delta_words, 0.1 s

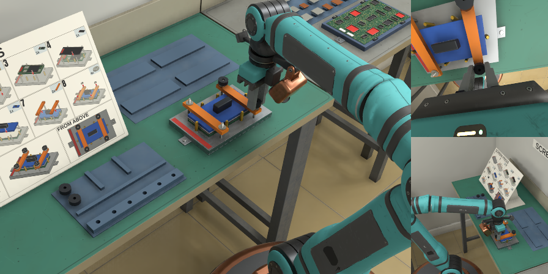R 180 920 1118, 0 100 0, 70 0 72, 23. Camera 984, 4 68 73, 100 -6 0

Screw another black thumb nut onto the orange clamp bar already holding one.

R right 1 down 1 cw 7 close 6
